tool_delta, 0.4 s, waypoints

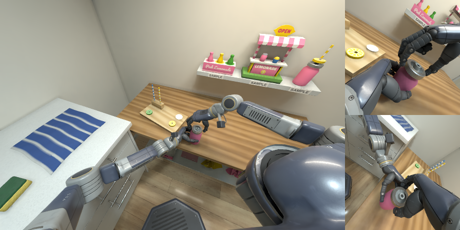R 136 519 385, 0 100 -1, -94 1 34, 65, tips 15 6 124, 24 86 125, 6 86 125, -10 40 66, -21 39 59. L 137 585 382, 94 35 0, 0 0 -100, 58, tips 16 -11 124, 21 -83 126, 4 -85 125, -13 -84 122, -28 -80 109. Base. Head -19 47. Camera 641, 0 73 69, 100 0 0

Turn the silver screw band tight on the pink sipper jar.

R502500500500500408501t500500500i500500500m500500500r500500500l500500500 L499500500500500500485t502460489i499523496m500515497r501506499l500500500 B500500500
